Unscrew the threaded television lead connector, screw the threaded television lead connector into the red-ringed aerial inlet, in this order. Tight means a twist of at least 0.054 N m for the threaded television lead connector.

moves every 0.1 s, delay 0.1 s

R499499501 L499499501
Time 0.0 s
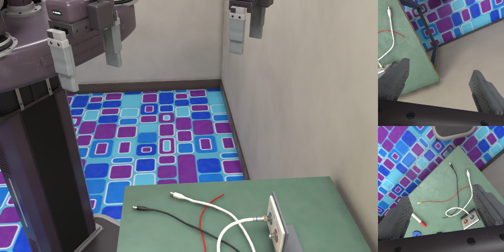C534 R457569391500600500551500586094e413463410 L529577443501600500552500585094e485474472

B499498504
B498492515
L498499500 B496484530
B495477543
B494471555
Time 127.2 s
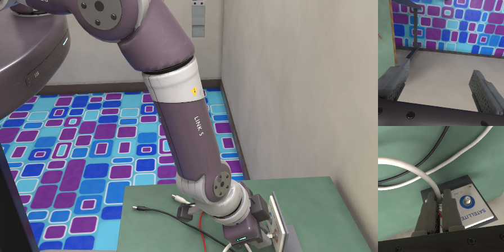C534 R532640367548582532493467594011e477532354 L504577469501600500503500600094e451473474

R501497503534501501500
R500497502530501501500
R500497502524501501500
R499498501516501501500
hold
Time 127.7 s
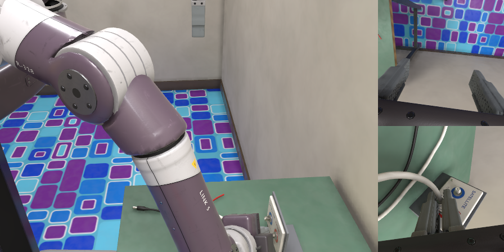C534 R531640368545557569495425566011e473548344 L504577469501600500503500600094e451473474

hold
hold
hold
R500500500490501499508
R501500499478501498500
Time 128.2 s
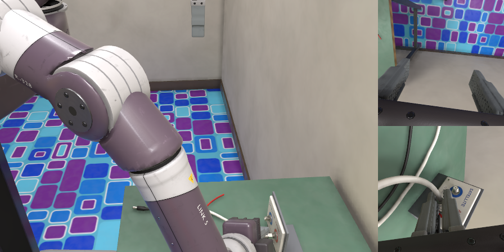C534 R532640368545555571496422563013e473549344 L504577469501600500503500600094e452473474

R502500499466500497500
R501500498459500497500
R499500498461500499500
R498499499467500500500
R499499498471500499500
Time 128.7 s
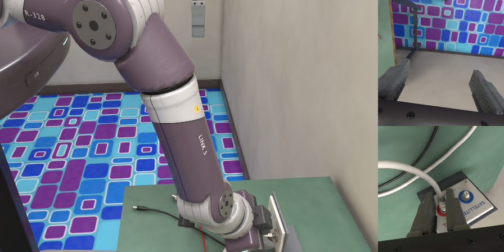C534 R532640366549581531493468595019e477531356 L504577469500600500503500600094e452473474

R498499498476500499500e488499533 Le502501500
R498499498481501500500
R499499500484501500500
R499499501486500499500
R499499500487500499500
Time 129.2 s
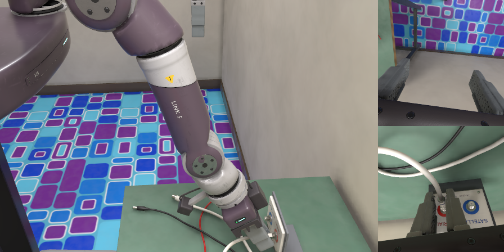C534 R532640366551586496493509599019e471530372 L504577469500600500503500600094e452473474

R499499498486500500500
R499499498483500499500
R500499497472501498500
R499498496460501498500
R497497496454501498500
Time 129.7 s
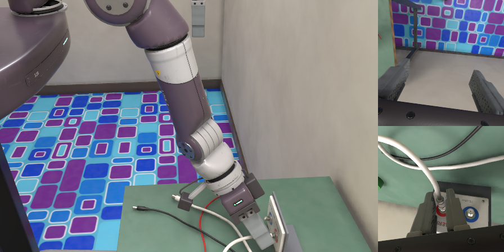C534 R533640365553579469494540591019e476531382 L504577469501600500503500600094e452473474

R497495497454500497500
R497495498461500498500
R497497499471501498496
R498498499484500498500
R499498500494500498496
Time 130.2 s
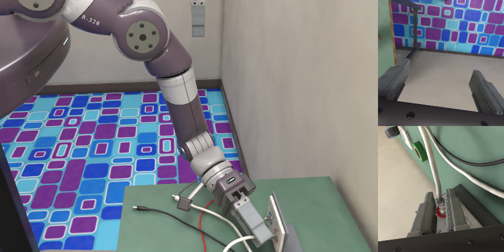C534 R533639364554537425496591542015e476554400 L504577470501600500503500600094e452473474

hold
R499499500500500499497
hold
R499499500501499500500
R499499501508499500500
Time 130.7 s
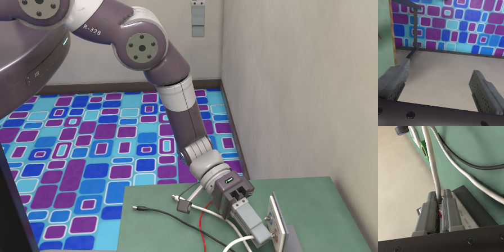C534 R532639364555533423498593538011e476557401 L504577470501600500503500600094e452473474

R500500501516500501500
R500501501524500501500
R501501502531500501500
R501501502534500501500
R501500503534501501500
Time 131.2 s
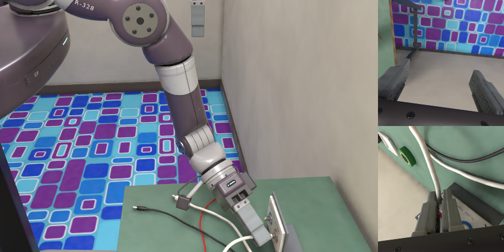C534 R532640364554558440495574567011e478542395 L504577469501600500503500600094e452473474

R502500503534501501500
R502499504532500501500
R501499503524501501500e485494473 Le500500499
R501498502516501501500
R501498501511501500500
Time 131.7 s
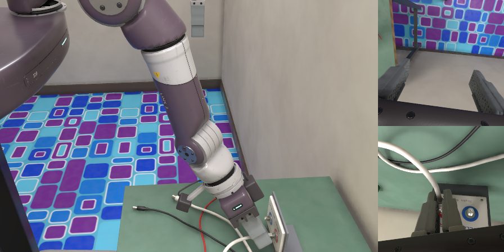C534 R532641365551584483493523597011e473530377 L504577469501600500503500600094e452473474

R501498501510501500500e495502488
R501498501511500500500 Le499501500
R502498501513500500500
R502498501518501500500
R502498502523501500500
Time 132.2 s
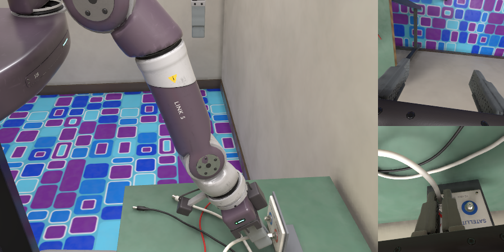C534 R532641366549587503492500600011e473529369 L504577469500600500503500600094e451474474

R502498503527501500500
R502498503530501501500
R501497503533501501500
R501497503534501501500
R500497502530501501500
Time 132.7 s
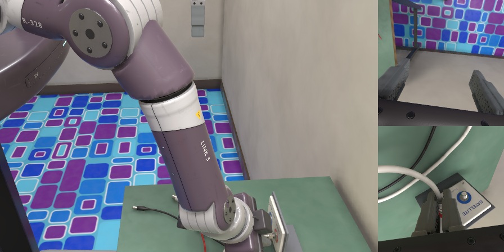C534 R531640367546575547494450586011e476535350 L504577469501600500503500600094e451473474

R500497502524501501500
R500498501515501500500
R500498500506501500500
hold
hold
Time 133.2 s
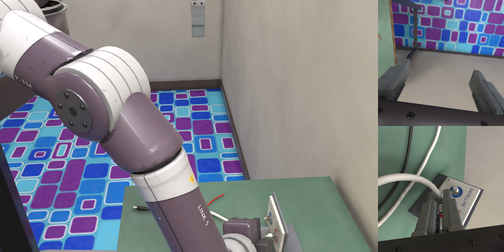C534 R532640368544553572496421561011e472551343 L504577469501600500503500600094e451473474

hold
R501500499490501499508
R501500499478501498500
R501501499466501497500
R501500499459500497500
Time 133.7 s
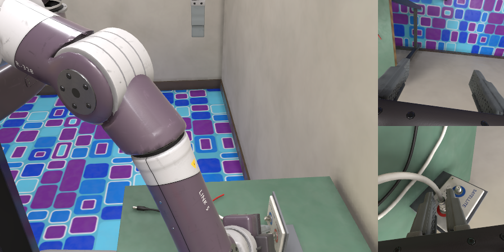C534 R532640367546563562495432573019e474544345 L504577469501600500503500600094e451474474

R498499499461500499500
R497499498467500500500
R498500498470500499500
R498500498476500499500e487500534 Le501500500
R498499499482500500500
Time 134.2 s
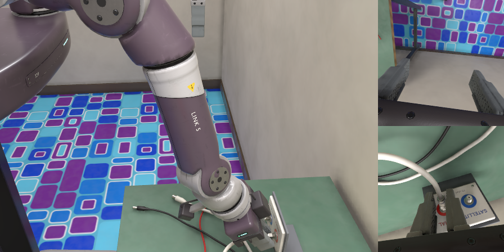C534 R533640366551585512493490599019e477528364 L504577470500600500503500600094e451474474

R499498500486500500500
R499499500487501500500
R499499500487501499500e495506516
R499499499487500499500
R498500498487500500500
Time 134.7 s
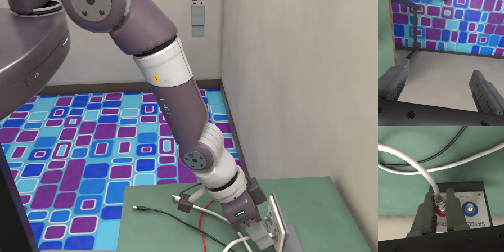C534 R533640366552585489494517598019e470531375 L504577469500600500503500600094e451473474

R499499498479500499500
R499498497466500498500
R498498496457501498500
R497497497453501498500
R496496498457500498500
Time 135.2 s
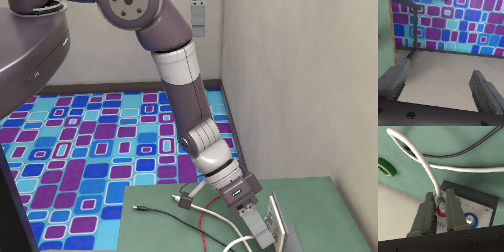C534 R533640364554564445495568573019e477542394 L504577470501600500503500600094e451473474

R497496499466500497500
R498497499478500497496
R498498499490500498500
R499498500497500499496
hold
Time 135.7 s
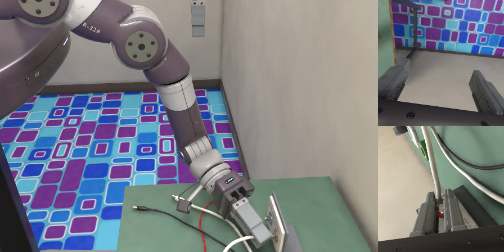C534 R532639364555533424497592538015e476556401 L504577470501600500503500600094e451473474

R500499501500500499497
hold
R500499501504500500500
R500499501512500501500
R501500501520499501500
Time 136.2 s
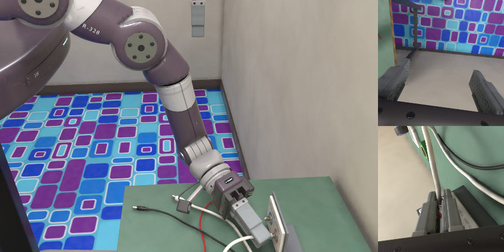C534 R532639364555537425497591542011e476553400 L504577469501600500503500600094e452473474

R501501502528499501500
R501501502533500501500
R502500503534501501500
R502500503534501501500
R503499504535500501500
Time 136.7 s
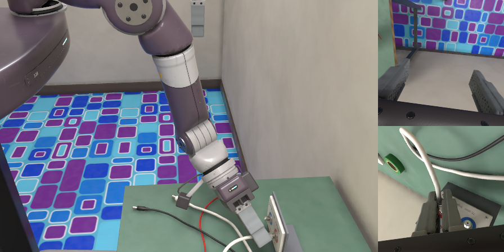C534 R532640364553570452494560580011e477536389 L504577469501600500503500600094e452473474

R502499503529500501500
R502498503519501500500e483499480 Le501500500
R502498502513501500500
R503497500510501500500e491503488
R502497500510501500500e511493486 Le500500500
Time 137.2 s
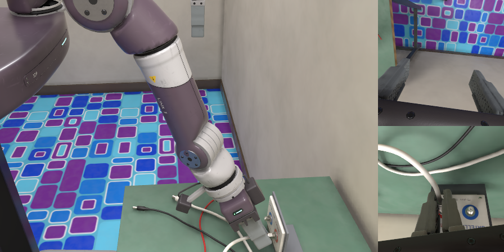C534 R532641366551586490493516598011e469531375 L504577469500600500503500600094e452473474

R502497501512501499500
R503497501516500499500
R503498502521500500500
R503497502525501501500
R503497503529501501500
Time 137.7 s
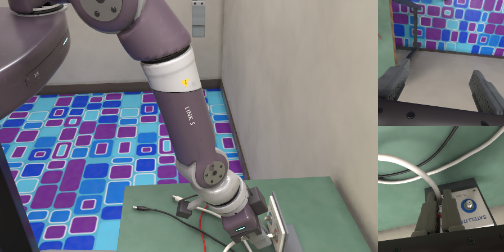C534 R531641366549586514492488599011e477528364 L504577469501600500503500600094e452473474

R503497503532501501500
R502497503533501501500
R502496502533502501500
R501497502527502501500
R501497501520501500500
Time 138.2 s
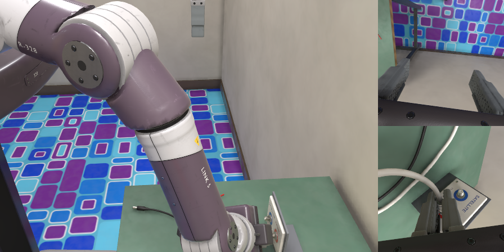C534 R531640368545562564495430571011e474547344 L504577469501600500503500600094e452473474

R500498500511501500500
hold
hold
hold
R501499499490501499509
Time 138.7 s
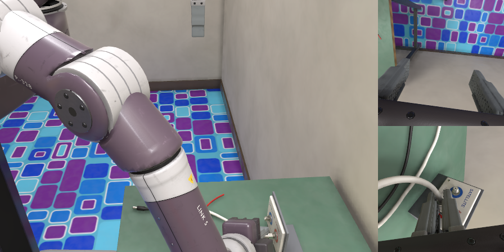C534 R531640368545553572496421561011e472552343 L504577470501600500503500600094e452473474

R502500498478501498500
R502501499467501498500
R501500499460500498500
R498499498461500499500
R497499498466500499500
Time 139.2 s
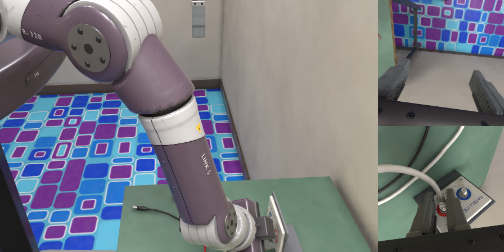C534 R533640367549579537493462592020e478531356 L504577469500600500503500600094e452473474

R498499498470500499500
R497499498476500500500e488498533 Le502501500
R497499499481501500500
R498499499484501500500e485507523 Le502501500
R498499500488500500496
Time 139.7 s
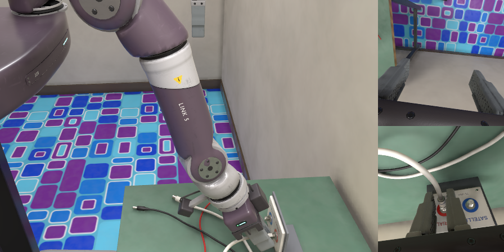C534 R532640366551586501493503600020e473529369 L504577469500600500503500600094e452473474

R499499500494500500500
R499499499498500500496
hold
R499499500500500500497
hold
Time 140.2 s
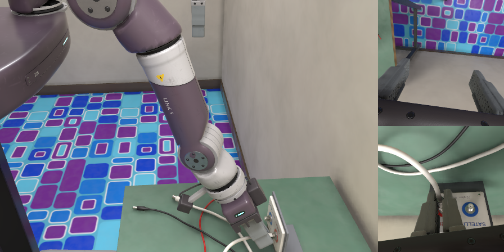C534 R532640366551586491493514599011e471530374 L504577469500600500503500600094e452473474

hold
hold
R500499501503500500500
R500499501508500500500
R500499501513500500500
R501499501518501501500
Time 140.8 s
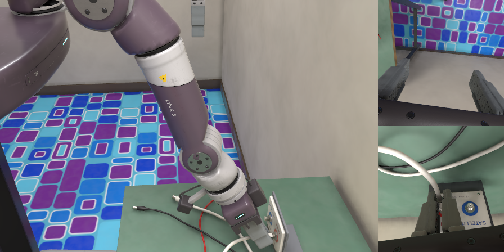C534 R532640366550586496493508599011e471530372 L504577469501600500503500600094e452473474

R500499502521501501500
R500499502518500501500
R499500501512500500500
R499500501506501500500
hold
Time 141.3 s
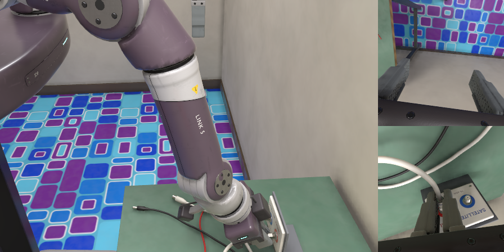C534 R532640366549584524493476597012e477529359 L504577469501600500503500600094e452473474

hold
hold
R499499501500500500512
hold
hold
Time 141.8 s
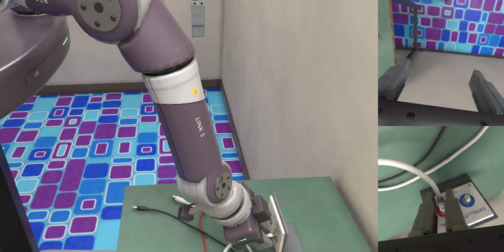C534 R532640367548584524493476597024e477529359 L504577469500600500503500600094e452473474

hold
R499498500
R496494499
R493488497
R489481495
R486474494500500500516
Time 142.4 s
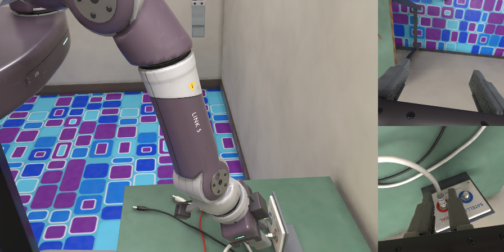C534 R530637365548584524493476597024e476526359 L504577469500600500503500600094e452473474

R484465493
R484458493
R484453494
R487454495
R491460496
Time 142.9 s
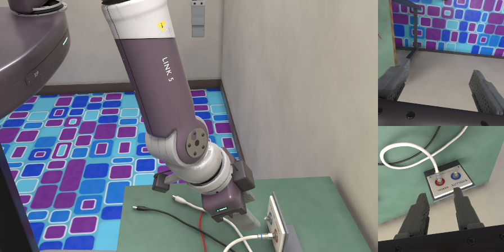C534 R522616362549584524494476597040e469507357 L504577469500600500503500600094e452473474

R494470498
R497484500
hold
hold
hold
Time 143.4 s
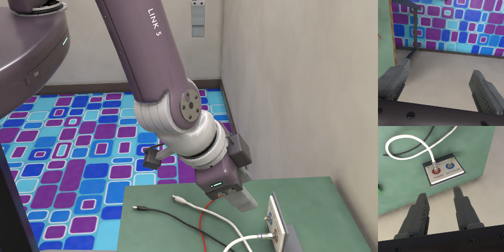C534 R520606361548584524494476597040e464496357 L504577469500600500503500600094e452473474

hold
hold
hold
hold
hold
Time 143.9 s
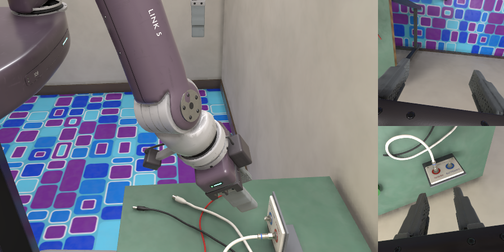C534 R520606361548584524494476597040e464496357 L504577469501600500503500600094e452473474

hold
hold
hold
hold
hold
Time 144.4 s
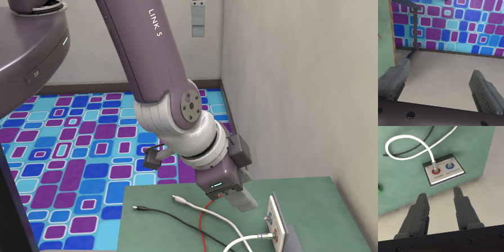C534 R520606361548584524494476597040e464496357 L504577469501600500503500600094e452473474

done
